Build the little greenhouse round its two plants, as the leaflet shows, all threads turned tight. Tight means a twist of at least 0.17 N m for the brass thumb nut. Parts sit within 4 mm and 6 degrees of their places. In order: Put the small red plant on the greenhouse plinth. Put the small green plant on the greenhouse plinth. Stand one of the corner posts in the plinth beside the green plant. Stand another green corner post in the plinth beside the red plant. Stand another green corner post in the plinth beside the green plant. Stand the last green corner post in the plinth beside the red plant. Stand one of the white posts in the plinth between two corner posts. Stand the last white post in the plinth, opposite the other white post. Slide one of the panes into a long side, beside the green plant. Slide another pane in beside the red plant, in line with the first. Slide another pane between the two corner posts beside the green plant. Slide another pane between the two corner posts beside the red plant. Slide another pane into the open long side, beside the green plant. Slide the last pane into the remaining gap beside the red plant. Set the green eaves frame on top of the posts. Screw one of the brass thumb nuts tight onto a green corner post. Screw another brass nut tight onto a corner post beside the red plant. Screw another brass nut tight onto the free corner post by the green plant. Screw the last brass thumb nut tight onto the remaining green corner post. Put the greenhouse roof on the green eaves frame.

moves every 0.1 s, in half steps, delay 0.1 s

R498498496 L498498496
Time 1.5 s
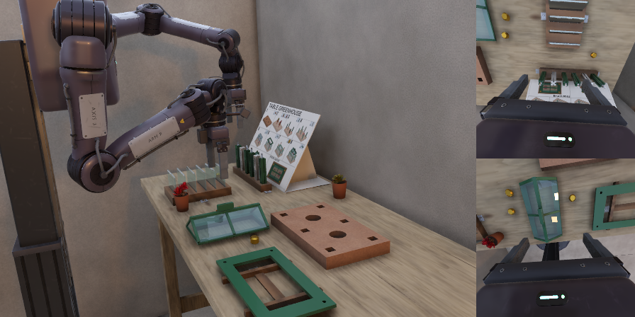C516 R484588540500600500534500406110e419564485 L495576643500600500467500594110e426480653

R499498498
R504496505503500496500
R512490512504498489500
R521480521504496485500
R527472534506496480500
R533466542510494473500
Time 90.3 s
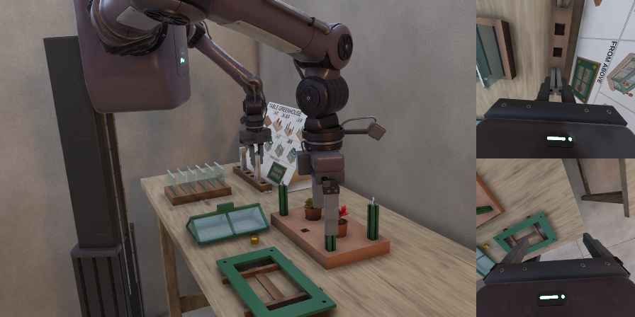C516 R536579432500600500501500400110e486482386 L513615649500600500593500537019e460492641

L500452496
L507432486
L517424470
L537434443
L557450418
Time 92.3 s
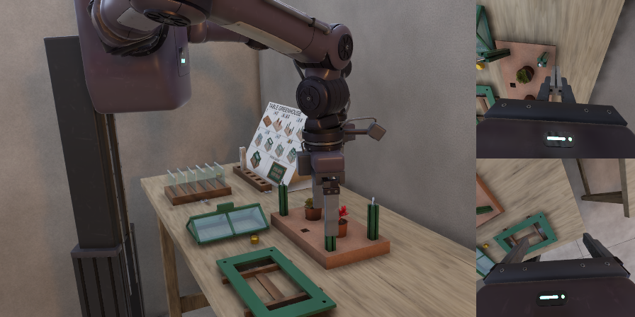C516 R536579432500600500501500400110e486482386 L568599561500600500593500537019e518497610

L501530394
L497526419
L496520449
L496510478
L496502497
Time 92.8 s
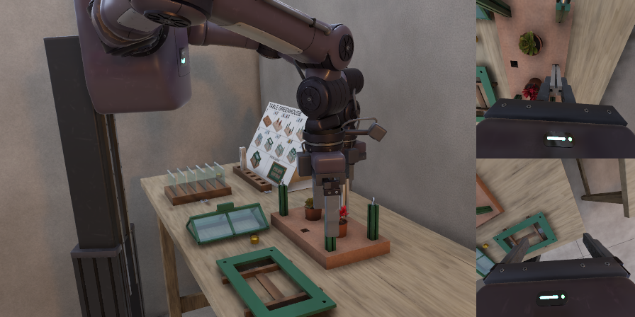C516 R537580432500600500501500400110e486482386 L569606538500600500593500537019e527504591

hold
L497500504500498500500
hold
L498498501
hold
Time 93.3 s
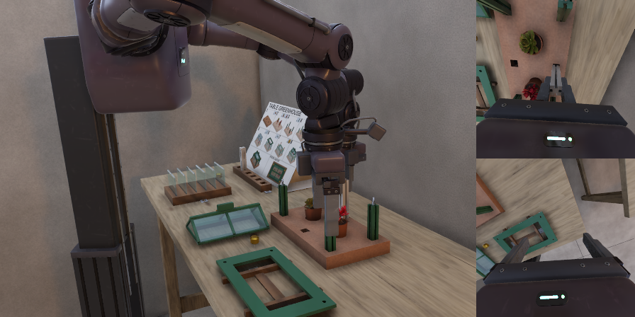C516 R537580432500600500501500400110e486482386 L569606539500600500593500537019e527504591

hold
L498498505
hold
L498498505
hold
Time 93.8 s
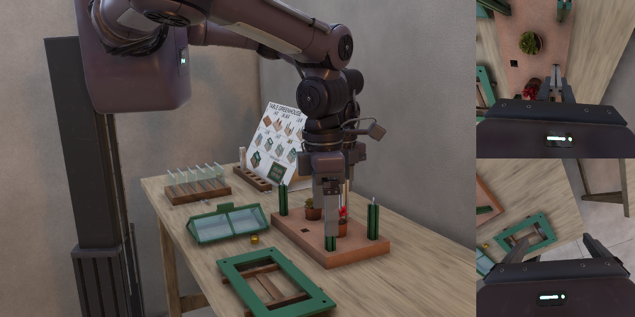C516 R536580432500600500501500400110e486482386 L569606539500600500593500537019e527504591

hold
hold
L498502501
L497506499500502500500
L496508500
L496510502
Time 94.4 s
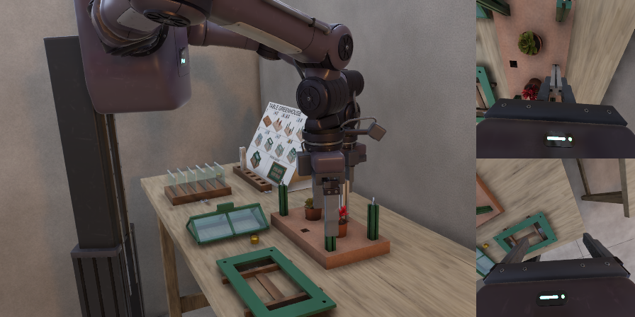C516 R537580432500600500501500400110e486482386 L569607539500600500593500537019e527504590

L499510503
L499510503
L496510502
L496510502
L497510504
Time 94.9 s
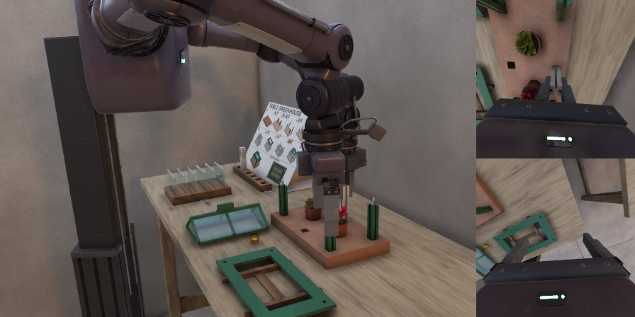C516 R537580432500600500501500400110e486482386 L569611539500600500593500537019e527506589

L497510504
L497508504
L497508504
L496508502
hold
